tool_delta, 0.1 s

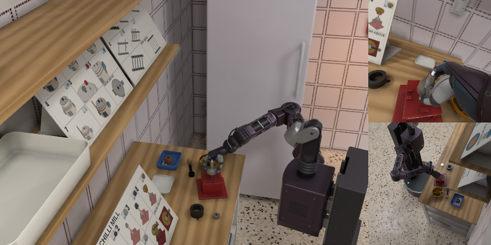R 94 1168 1462, -20 92 -35, -92 -5 40, 36, tips 14 15 104, 20 64 105, 6 63 105, -9 36 47, -18 35 43. Base. Camera 1281, -1 53 85, 100 3 0

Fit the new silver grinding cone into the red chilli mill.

R490499521500500500485t501515497i499493499m500491497r500499501l500500500 B500500500
